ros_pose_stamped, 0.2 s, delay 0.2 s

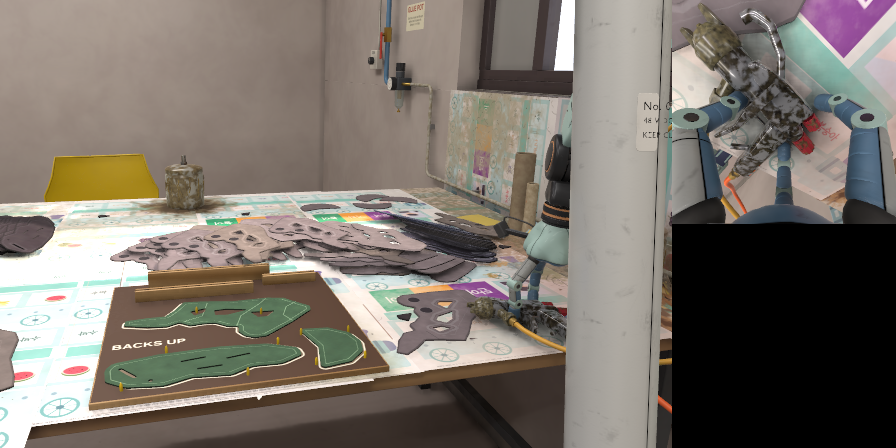R 437 -41 20, 5 8 -100, 28 -96 -7, 81, tips 0 -53 147, 40 23 147, -40 23 147. Base. Camera -395 428 394, 96 -14 -26, -14 -99 2
pose: {position: {x: 0.4370, y: -0.0412, z: 0.0204}, orientation: {x: -0.989, y: -0.141, z: -0.028, w: 0.037}}
gripper: {position: 0.0814}
thumb: {thumb_x: 0.0000, thumb_y: -0.0534, thumb_z: 0.1466}
index: {index_x: 0.0405, index_y: 0.0231, index_z: 0.1468}
middle: {middle_x: -0.0399, middle_y: 0.0232, middle_z: 0.1466}
base: {forward: 0.0000, left: 0.0000, turn_left: 0.000}

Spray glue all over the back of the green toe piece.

pose: {position: {x: 0.4369, y: -0.0412, z: 0.0205}, orientation: {x: -0.989, y: -0.141, z: -0.028, w: 0.037}}
gripper: {position: 0.0719}
thumb: {thumb_x: 0.0000, thumb_y: -0.0537, thumb_z: 0.1466}
index: {index_x: 0.0331, index_y: 0.0190, index_z: 0.1469}
middle: {middle_x: -0.0339, middle_y: 0.0190, middle_z: 0.1466}
base: {forward: 0.0002, left: 0.0001, turn_left: 0.000}
